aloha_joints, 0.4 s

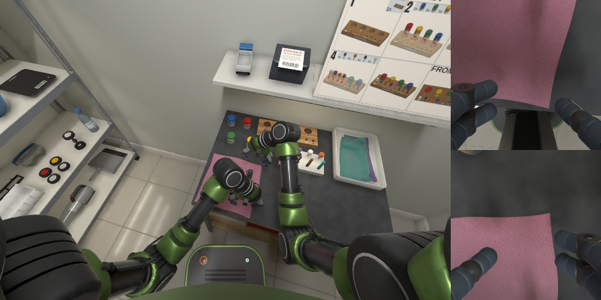R joints -3 7 111 37 -99 123, 508 -134 70, 0 -1 -100, -31 -95 1, 51, tips 0 -35 145, 12 34 147, -12 34 147. L joints -42 -2 120 35 -97 127, 322 -73 67, 1 1 -100, -28 -96 -1, 51, tips 0 35 145, 12 -34 147, -12 -34 147. Torso joints 595. Base. Head 0 57. Camera 103 3 787, 54 0 -84, 0 -100 0
[-0.727, -0.030, 2.102, 0.612, -1.699, 2.214, 0.41, 0.000, 0.035, 0.145, 0.012, -0.034, 0.147, -0.012, -0.034, 0.147, -0.050, 0.124, 1.930, 0.645, -1.726, 2.149, 0.41, 0.000, -0.035, 0.145, 0.012, 0.034, 0.147, -0.012, 0.034, 0.147, 0.595, 0.000, 0.000, 0.000, -0.001, 1.000]

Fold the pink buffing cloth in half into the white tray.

[-0.731, -0.029, 2.102, 0.609, -1.699, 2.217, 0.41, 0.000, 0.035, 0.145, 0.012, -0.033, 0.147, -0.012, -0.034, 0.147, -0.047, 0.121, 1.933, 0.648, -1.727, 2.147, 0.41, 0.000, -0.035, 0.145, 0.012, 0.034, 0.147, -0.012, 0.034, 0.147, 0.595, 0.017, 0.060, -0.001, -0.001, 1.000]
